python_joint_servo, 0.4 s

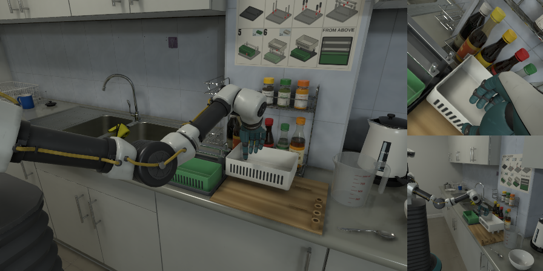R joints 54 25 59 31 -79 -23, 643 -429 992, -1 0 -100, 98 19 -1, 32, tips 15 23 124, 21 70 125, 4 70 125, -13 71 121, -28 73 109. Torso joints 379. Base. Camera -109 -661 1376, 82 43 -38, 46 -89 -1
arm.servo_j([0.939, 0.441, 1.023, 0.544, -1.385, -0.404])
arm.gripper.move(0.032)
arm.move_thumb(0.015, 0.023, 0.124)
arm.move_index(0.021, 0.070, 0.125)
arm.move_middle(0.004, 0.070, 0.125)
arm.move_ring(-0.013, 0.071, 0.121)
arm.move_little(-0.028, 0.073, 0.109)
torso.move(0.379)
base.move(0.000, 0.000, 0.000)

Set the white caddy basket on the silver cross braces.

arm.servo_j([1.005, 0.481, 0.850, 0.581, -1.301, -0.502])
arm.gripper.move(0.033)
arm.move_ring(-0.012, 0.071, 0.122)
